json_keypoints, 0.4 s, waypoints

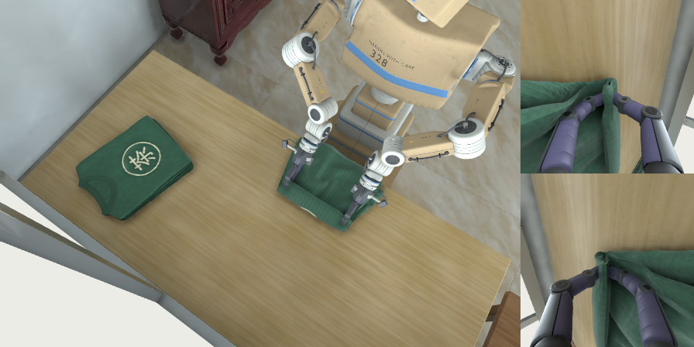R 613 -105 806, 72 -1 -70, -70 0 -72, 3, tips 0 -13 145, 0 6 144. L 616 130 807, 73 0 -69, 69 0 73, 2, tips 0 11 145, 0 -7 145. Base. Camera 1105 101 2117, -33 -22 -92, -56 83 1
{"right": {"points": [526.7, -104.3, 889.7, 621.0, -105.2, 814.5, 605.0, -105.1, 798.0], "thumb": [0.0, -13.3, 144.8], "index": [0.0, 6.3, 144.0]}, "left": {"points": [529.3, 130.5, 889.6, 624.1, 130.1, 815.1, 608.8, 130.1, 799.0], "thumb": [0.0, 11.4, 144.8], "index": [0.0, -7.4, 145.0]}, "base": [0.0, 0.0, 0.000]}

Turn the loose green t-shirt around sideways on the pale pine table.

{"right": {"points": [510.9, -104.1, 886.4, 603.9, -105.0, 809.8, 589.9, -104.9, 795.5], "thumb": [0.0, 8.0, 133.3], "index": [0.0, -20.4, 126.9]}, "left": {"points": [513.2, 130.4, 886.4, 606.9, 130.0, 810.9, 593.1, 130.0, 796.4], "thumb": [0.0, -9.9, 133.4], "index": [0.0, 21.9, 126.2]}, "base": [-0.3, 0.1, 0.000]}
